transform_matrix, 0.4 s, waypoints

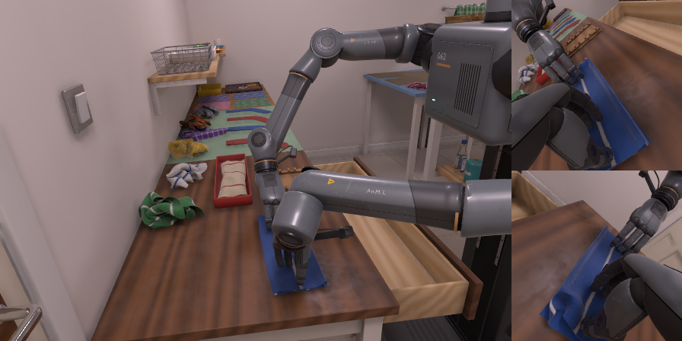R 568 3 822, 0 -2 -100, -8 100 -1, 40, tips 17 18 124, 26 75 125, 6 75 124, -15 75 121. L 552 209 824, -1 1 -100, -6 100 1, 40, tips 17 -19 124, 26 -75 124, 6 -75 124, -15 -76 121. Base. Camera 632 783 1325, -1 -91 -41, -100 5 -8
right matrix: -0.997 -0.082 -0.003 0.568 -0.082 0.997 -0.015 0.003 0.004 -0.015 -1.000 0.822; gripper: 0.040; thumb: 0.017 0.018 0.124; index: 0.026 0.075 0.125; middle: 0.006 0.075 0.124; ring: -0.015 0.075 0.121
left matrix: -0.998 -0.059 -0.007 0.552 -0.059 0.998 0.009 0.209 0.006 0.010 -1.000 0.824; gripper: 0.040; thumb: 0.017 -0.019 0.124; index: 0.026 -0.075 0.124; middle: 0.006 -0.075 0.124; ring: -0.015 -0.076 0.121
base: 0.000 0.000 0.000

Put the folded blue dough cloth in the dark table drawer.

right matrix: -0.997 -0.082 -0.002 0.568 -0.082 0.997 -0.015 0.004 0.003 -0.014 -1.000 0.819; gripper: 0.041
left matrix: -0.998 -0.059 -0.006 0.552 -0.059 0.998 0.010 0.209 0.005 0.010 -1.000 0.820; thumb: 0.017 -0.018 0.124
